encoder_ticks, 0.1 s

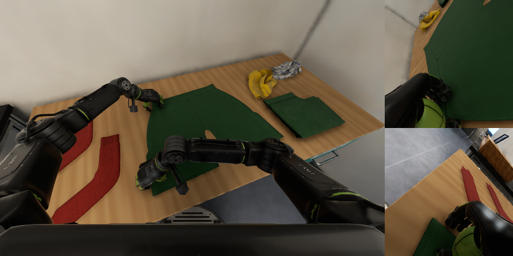R joints 49 8 -84 106 60 -64 -23, 248 142 820, 7 2 -100, -38 93 -1, 45, tips 15 17 124, 21 77 125, 4 76 125, -12 78 122, -27 80 110. L joints 63 32 -70 55 94 -48 -61, 635 200 817, 19 7 -98, -40 92 -1, 44, tips 15 -17 124, 21 -77 125, 4 -77 125, -12 -78 122, -28 -79 109. Torso joints 430. Base. Head 0 54. Camera 96 2 1389, 58 0 -81, 0 -100 0
2603,2142,1095,3256,2725,1316,1787,45,15,17,124,21,77,125,4,76,125,-12,78,122,-27,80,110,2764,2411,1247,2674,3116,1497,1357,44,15,-17,124,21,-77,125,4,-77,125,-12,-78,122,-28,-79,109,430,0,0,2048,2047,2666

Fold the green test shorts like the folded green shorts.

2601,2142,1094,3253,2725,1318,1783,45,15,16,124,21,77,125,4,76,125,-12,78,122,-27,80,110,2761,2408,1248,2666,3118,1498,1351,44,15,-17,124,21,-77,125,4,-76,125,-12,-78,122,-28,-79,109,430,0,0,2048,2047,2666
